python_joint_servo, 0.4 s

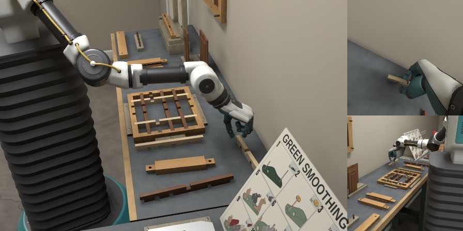R joints 20 42 61 33 -51 9, 481 -611 62, -1 0 -100, 90 -44 -1, 11, tips 15 28 125, 15 65 126, 7 43 74, -10 40 66, -21 39 60. Torso joints 443. Base. Camera -95 -1441 797, 33 76 -55, 90 -43 -5
arm.servo_j([0.342, 0.731, 1.058, 0.583, -0.885, 0.160])
arm.gripper.move(0.011)
arm.move_thumb(0.015, 0.028, 0.125)
arm.move_index(0.015, 0.065, 0.126)
arm.move_middle(0.007, 0.043, 0.074)
arm.move_ring(-0.010, 0.040, 0.066)
arm.move_little(-0.021, 0.039, 0.060)
torso.move(0.443)
base.move(0.000, 0.000, 0.000)

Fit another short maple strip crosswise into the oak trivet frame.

arm.servo_j([0.342, 0.733, 1.057, 0.585, -0.884, 0.159])
arm.move_little(-0.022, 0.039, 0.059)
base.move(-0.030, -0.039, 0.049)
